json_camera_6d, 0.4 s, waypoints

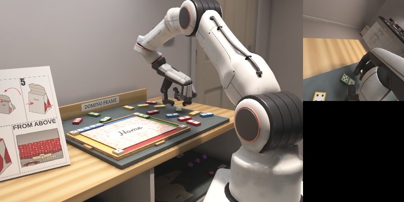R 115 24 1273, 1 97 24, 99 2 -12, 17, tips 24 40 155, 24 94 157, 9 62 105, -14 57 92, -31 57 82. Base. Camera 372, -2 -97 -24
{"arm": {"position": [0.115, 0.024, 1.273], "rotation": [0.121, -0.242, 0.963, 0.993, 0.019, -0.120], "gripper": 0.017, "thumb": [0.024, 0.040, 0.155], "index": [0.024, 0.094, 0.157], "middle": [0.009, 0.062, 0.105], "ring": [-0.014, 0.057, 0.092], "little": [-0.031, 0.057, 0.082]}, "base": [0.000, 0.000, 0.000]}

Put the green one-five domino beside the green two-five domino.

{"arm": {"position": [0.120, 0.032, 1.280], "rotation": [0.148, -0.247, 0.958, 0.989, 0.025, -0.146], "gripper": 0.016, "thumb": [0.024, 0.040, 0.155], "index": [0.024, 0.093, 0.157], "middle": [0.008, 0.062, 0.105], "ring": [-0.014, 0.057, 0.094], "little": [-0.030, 0.056, 0.084]}, "base": [0.000, 0.000, 0.000]}
